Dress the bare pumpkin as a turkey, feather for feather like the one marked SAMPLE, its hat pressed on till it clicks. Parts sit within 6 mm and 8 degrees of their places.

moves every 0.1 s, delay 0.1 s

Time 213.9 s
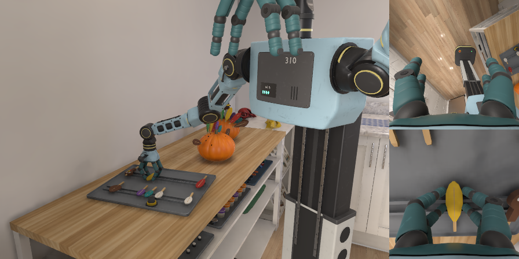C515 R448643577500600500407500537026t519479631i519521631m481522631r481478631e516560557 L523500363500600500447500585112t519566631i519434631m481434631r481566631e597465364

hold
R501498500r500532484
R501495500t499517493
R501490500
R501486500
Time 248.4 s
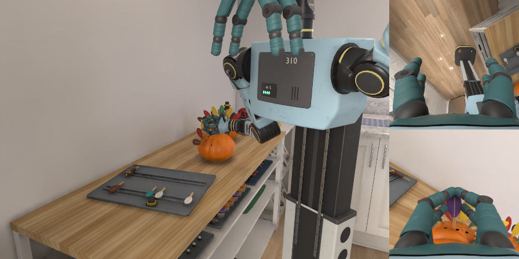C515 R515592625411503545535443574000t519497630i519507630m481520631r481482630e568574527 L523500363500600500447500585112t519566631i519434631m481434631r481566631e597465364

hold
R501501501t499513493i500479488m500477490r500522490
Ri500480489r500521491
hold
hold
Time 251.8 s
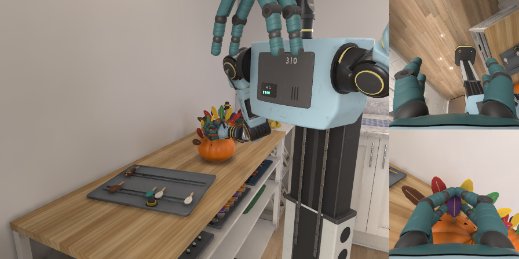C515 R516601633413500549540443572000t519497630i519507631m481520631r481481631e562574535 L523500363500600500447500585112t519566631i519434631m481434631r481566631e596465364

R501500500
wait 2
Rt500511494i500481489m500478491r500520491
Rt500501498i500492495m500486495r500512496
Rt500487501i500508500m500498499r500501500
Rt500482501i500516501m500504500r500496501
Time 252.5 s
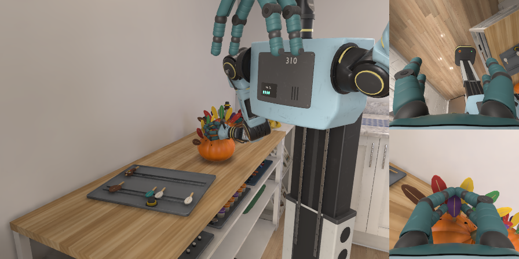C515 R516601633413500549540443572000t519495630i519507630m481520631r481481631e562574535 L523500363500600500447500585112t519566631i519434631m481434631r481566631e596465364

Rt500483501i500516501r500496500
Ri500512501m500503500r500496500
Ri500505500r500498500
hold
R501500500m500499500
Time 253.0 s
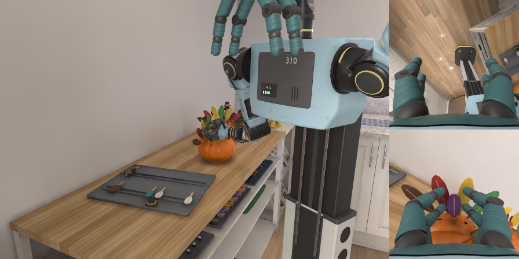C515 R516601633413500549540443572031t519476631i519523631m481524631r481476631e562574535 L523500363500600500447500585112t519566631i519434631m481434631r481566631e596465364

R503500499m500499500
R507500497
R511500494
R513501487498498498500i500501500m500501500
R511504473494492493500
R503508458489484486500
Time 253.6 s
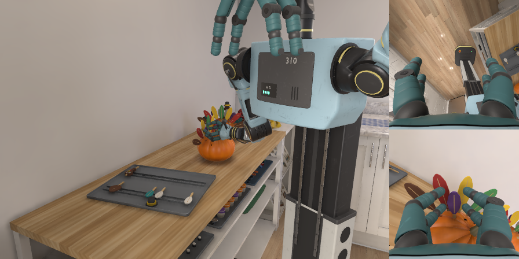C515 R519601632413501549540443572031t519476631i519524631m481523631r481476631e563574534 L523500363500600500447500585112t519566631i519434631m481434631r481566631e596465364

R487512445485475480500
R471515438482469474500
R457517435482465470500
R450518435484464467500
R445517436487464465500
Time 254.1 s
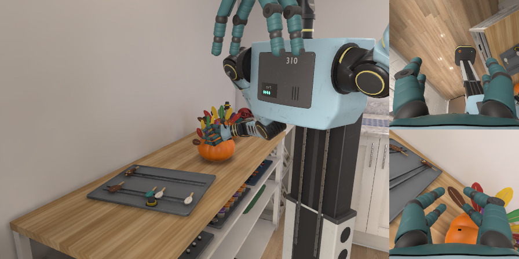C515 R513606611407531518501452588032t519476631i519524631m481524631r481476631e575570529 L523500363500600500447500585112t519566631i519434631m481434631r481566631e596465364

R442517437490465464500
R440516437494466463500
R440515437497468463500
R440514437500470464500
R440513436503472466500
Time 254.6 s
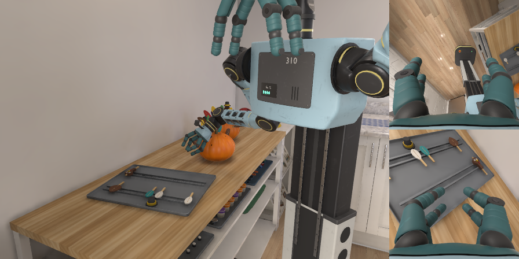C515 R491614586434570474444477580032t519476631i519524631m481524631r481476631e575564542 L523500363500600500447500585112t519566631i519434631m481434631r481566631e596465364

R441513435507475469500
R442512434511477473500
R444512432515479476500
R447512431518481480500
R452513432522484485500
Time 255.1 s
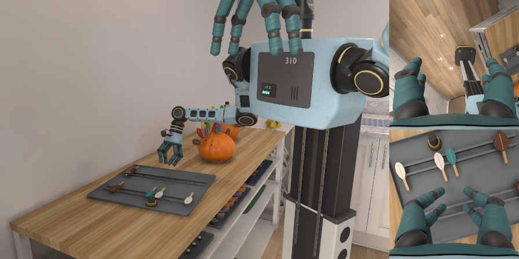C515 R468620560479592466416501555032t519476631i519524631m481524631r481476631e553563558 L523500363500600500447500585112t519566631i519434631m481434631r481566631e597465364

R458513436523486490500
R467514444522488494500e443505485
R476515454519490497500
R484517466514492498500
R491516478509495499500
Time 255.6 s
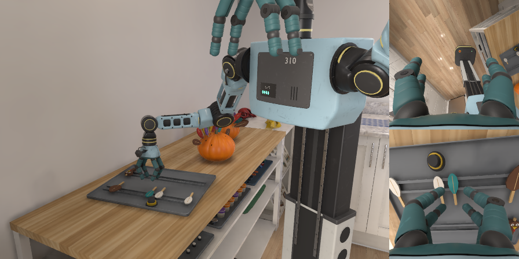C515 R452627536499600492408502539032t519476631i519524631m481524631r481476631e528564556 L522500363500600500447500585112t519566631i519434631m481434631r481566631e597465364

hold
R499505495
hold
hold
hold
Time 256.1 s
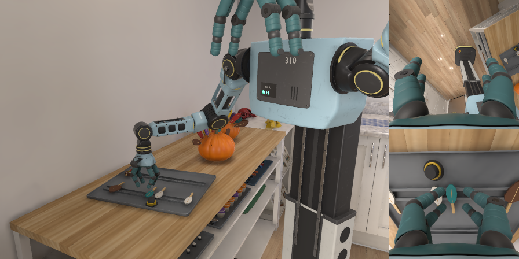C515 R450631531500600500406500535032t519476631i519524631m481524631r481476631e523566552 L523500363500600500447500585112t519566631i519434631m481434631r481566631e597465364

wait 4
R502499500
hold
hold
hold
R503507499500499500500
R505515499
R506522499
